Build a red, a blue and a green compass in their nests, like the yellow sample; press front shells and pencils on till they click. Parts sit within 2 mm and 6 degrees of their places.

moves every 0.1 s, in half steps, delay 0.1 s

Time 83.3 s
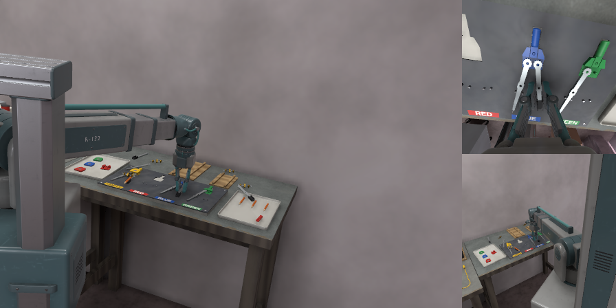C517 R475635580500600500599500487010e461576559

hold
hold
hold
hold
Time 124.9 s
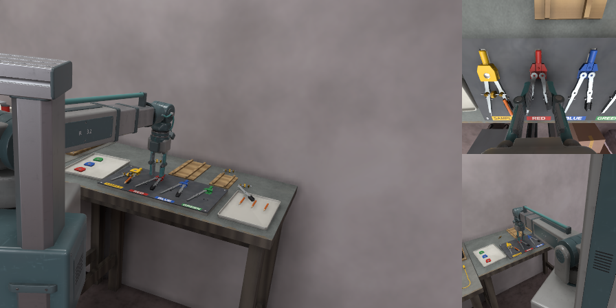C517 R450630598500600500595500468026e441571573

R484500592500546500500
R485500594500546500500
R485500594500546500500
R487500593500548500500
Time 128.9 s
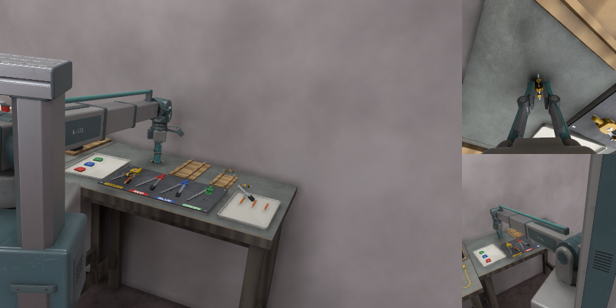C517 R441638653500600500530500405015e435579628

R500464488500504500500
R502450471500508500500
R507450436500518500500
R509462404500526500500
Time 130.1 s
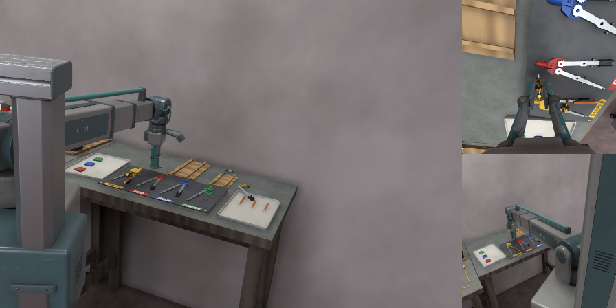C517 R446628608500600501486500401015e437570587

R509504400500528500500
R507510420498524501500
R504516447498516501500
R504520470
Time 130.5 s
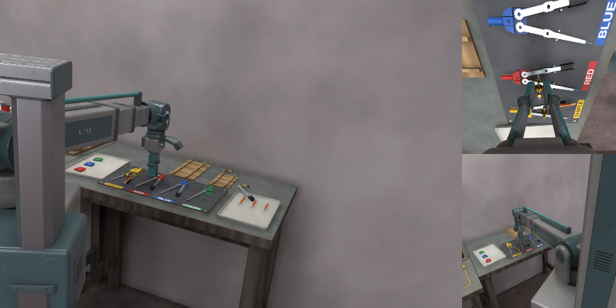C517 R447629592500600500470500405015e438571570

R502516487500504500500
R501510495
hold
R500502500
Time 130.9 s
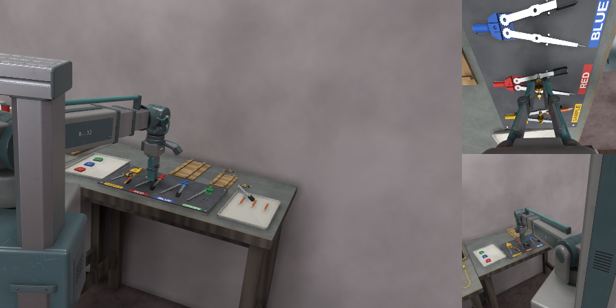C517 R447632589500600500467500405015e438573566

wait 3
R500504500
R500508500
R498510501
R498508501
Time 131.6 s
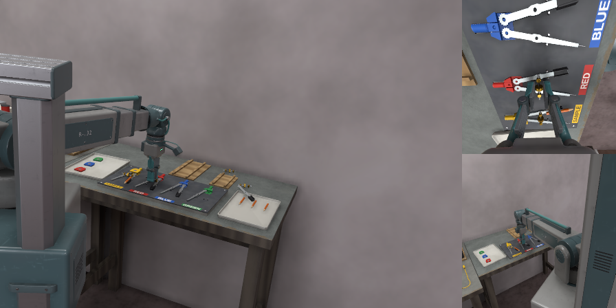C517 R447632589500600500468500405015e438574566

R500506500
R500506500
R500506500
hold
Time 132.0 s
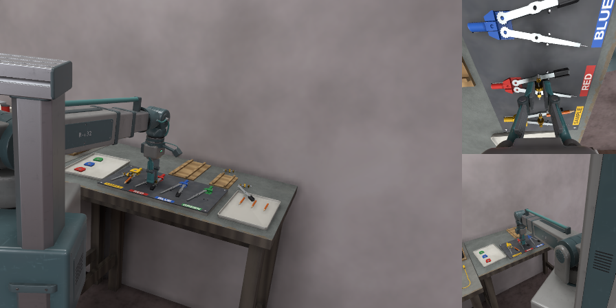C517 R447634589500600500468500405015e438575566

hold
hold
R500500500500500500510
R500500500500500500508
hold
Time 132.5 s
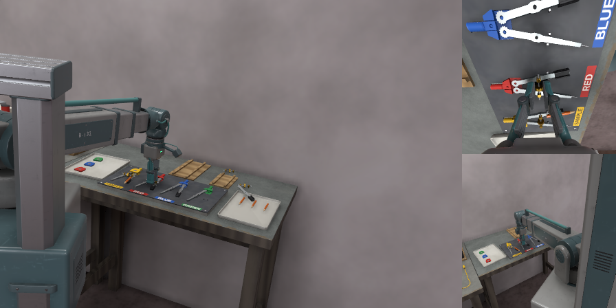C517 R447634589500600500468500405015e438575566

hold
hold
hold
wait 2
R500492500
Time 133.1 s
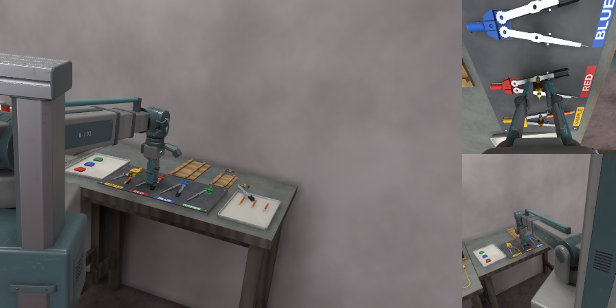C517 R447634589500600500468500405023e438575566

R497484499500498500500
R481470504500490500500
R462464510500478500523
R429470518500458500500
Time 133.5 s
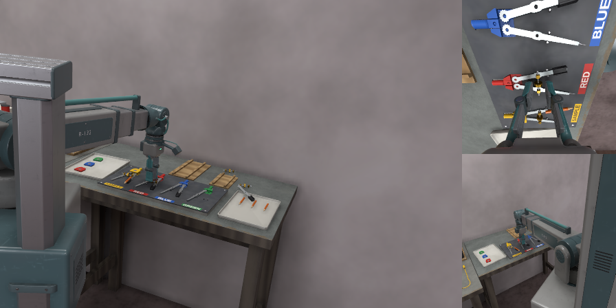C517 R446631590500600500471500404023e437573566

R405484523500442500500
R384494528500430500500
R376498530500426500500
R375498531500424500500
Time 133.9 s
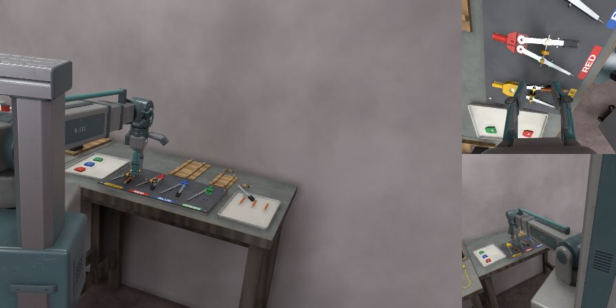C517 R430628594500600500504500400046e425570569

R376500530500424500500
R376500530500424500500
R376500530499424503500
R375500531499424503500
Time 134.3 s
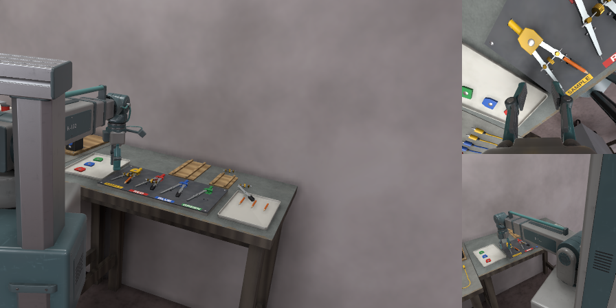C517 R408628599501600500547500412046e407570573

R377500532499426503500
R383504529500430500500
R390508526500434500500
R411520522500446500500
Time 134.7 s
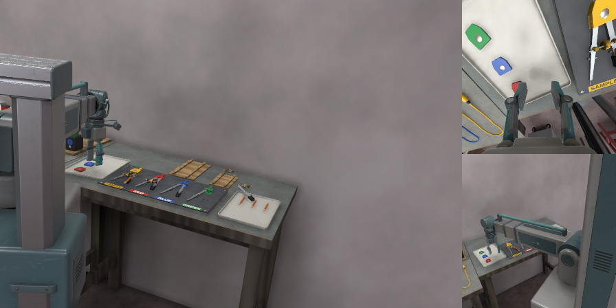C517 R388628604501600500580499440046e390570579

R433530516501460502500
R461534509501476502500
R480532505
R494520501
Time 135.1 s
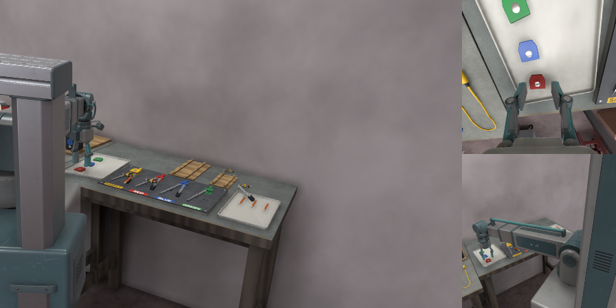C517 R377633606501600500591500460046e379573582

R498512501
hold
hold
hold
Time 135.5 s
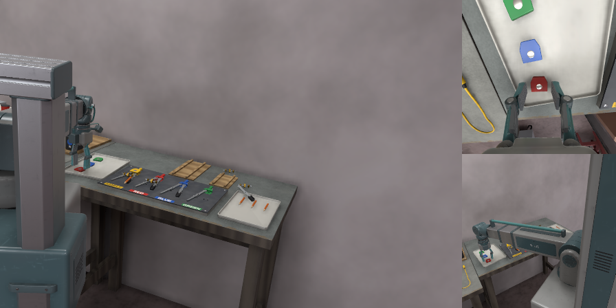C517 R376635607500600500592500460046e378576582

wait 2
R499506498
R498514497
R498518497
R499516498
R500510500
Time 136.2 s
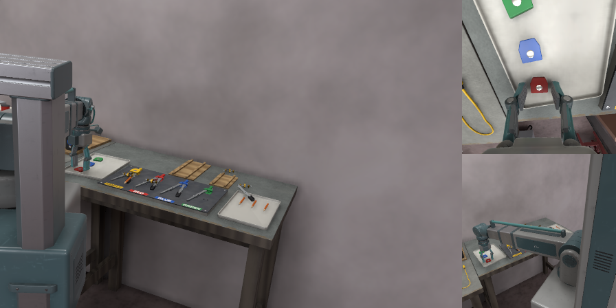C517 R376637606500600500592500460046e378577581

hold
hold
R500500500500500500480
hold
hold
